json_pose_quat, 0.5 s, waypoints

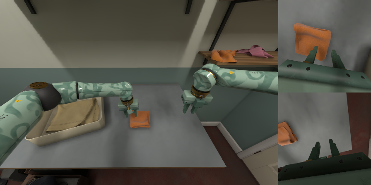R 466 -261 168, 0 0 -100, -8 -100 0, 31. L 517 51 63, 0 -10 -99, -2 99 -10, 46. Base. Head 0 40. Camera 154 0 556, 77 0 -64, 0 -100 0
{"right": {"position": [0.466, -0.261, 0.168], "rotation": [0.001, 0.999, -0.040, 0.001], "gripper": 0.031}, "left": {"position": [0.517, 0.051, 0.063], "rotation": [0.002, 0.010, -0.999, 0.052], "gripper": 0.046}, "base": [0.000, 0.000, 0.000], "head": [0.001, 0.698]}

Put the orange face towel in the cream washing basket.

{"left": {"position": [0.520, 0.047, 0.023], "rotation": [0.004, 0.009, -0.998, 0.065]}}
